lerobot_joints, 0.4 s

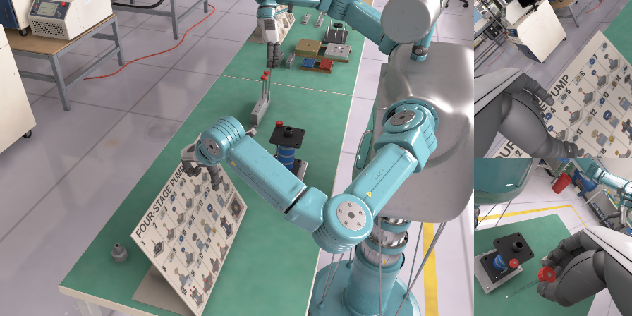R joints 112 40 -92 78 135 -88 -70, 481 -174 1165, 1 1 -100, -35 94 1, 17, tips 15 33 124, 24 66 125, 6 63 124. L joints 64 70 -37 96 88 -76 2, 506 386 1108, -5 -13 -99, -94 34 0, 44, tips 15 -6 124, 15 -87 125, 6 -44 74. Torso joints 337. Base. Camera 191 1106 1783, 24 -75 -62, -95 -30 0
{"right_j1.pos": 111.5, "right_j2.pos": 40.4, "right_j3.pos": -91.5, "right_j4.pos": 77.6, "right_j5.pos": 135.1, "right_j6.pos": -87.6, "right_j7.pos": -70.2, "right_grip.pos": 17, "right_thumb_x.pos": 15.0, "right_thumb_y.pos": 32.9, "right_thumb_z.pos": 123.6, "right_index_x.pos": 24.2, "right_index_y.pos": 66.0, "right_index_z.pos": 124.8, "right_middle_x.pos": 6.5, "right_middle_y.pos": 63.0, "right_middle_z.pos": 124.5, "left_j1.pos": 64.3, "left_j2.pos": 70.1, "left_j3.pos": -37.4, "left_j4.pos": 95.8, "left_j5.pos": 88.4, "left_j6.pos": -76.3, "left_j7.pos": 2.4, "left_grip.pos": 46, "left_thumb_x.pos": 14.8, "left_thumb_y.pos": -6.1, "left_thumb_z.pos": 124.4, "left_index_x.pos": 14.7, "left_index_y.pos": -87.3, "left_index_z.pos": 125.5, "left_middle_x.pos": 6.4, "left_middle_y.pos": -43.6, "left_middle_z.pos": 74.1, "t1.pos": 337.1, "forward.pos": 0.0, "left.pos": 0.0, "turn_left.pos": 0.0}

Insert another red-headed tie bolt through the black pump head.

{"right_j1.pos": 108.5, "right_j2.pos": 22.6, "right_j3.pos": -89.2, "right_j4.pos": 71.1, "right_j5.pos": 137.2, "right_j6.pos": -99.7, "right_j7.pos": -89.3, "right_grip.pos": 2, "right_thumb_x.pos": 16.2, "right_thumb_y.pos": 46.0, "right_thumb_z.pos": 119.4, "right_index_x.pos": 22.9, "right_index_y.pos": 59.6, "right_index_z.pos": 123.0, "right_middle_x.pos": 6.4, "right_middle_y.pos": 58.2, "right_middle_z.pos": 122.8, "left_j1.pos": 64.1, "left_j2.pos": 70.2, "left_j3.pos": -37.4, "left_j4.pos": 95.8, "left_j5.pos": 88.5, "left_j6.pos": -76.0, "left_j7.pos": 2.3, "left_grip.pos": 46, "left_thumb_x.pos": 14.8, "left_thumb_y.pos": -6.2, "left_thumb_z.pos": 124.4, "left_index_x.pos": 14.7, "left_index_y.pos": -87.5, "left_index_z.pos": 125.5, "left_middle_x.pos": 6.4, "left_middle_y.pos": -43.4, "left_middle_z.pos": 73.7, "t1.pos": 338.3, "forward.pos": 0.1, "left.pos": 0.1, "turn_left.pos": 0.0}
